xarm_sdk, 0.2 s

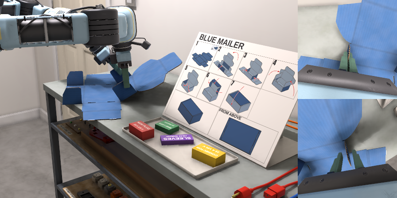R 557 -121 75, 8 -4 -100, -40 -92 0, 30. L 631 76 57, 58 -25 -78, -39 -92 0, 2. Base. Camera -31 -1264 486, 48 81 -35, 86 -51 0
right.set_servo_cartesian([556.7, -121.3, 75.0, 179.9, -5.0, -23.4])
right.set_gripper_position(232)
left.set_servo_cartesian([631.1, 76.0, 56.8, 179.9, -38.9, -23.1])
left.set_gripper_position(18)
base.move(0.0, 0.0, 0.0)

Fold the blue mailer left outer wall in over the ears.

right.set_servo_cartesian([558.3, -121.3, 61.9, 180.0, -5.0, -23.4])
left.set_servo_cartesian([628.8, 76.4, 56.1, 179.7, -42.4, -23.5])
left.set_gripper_position(0)
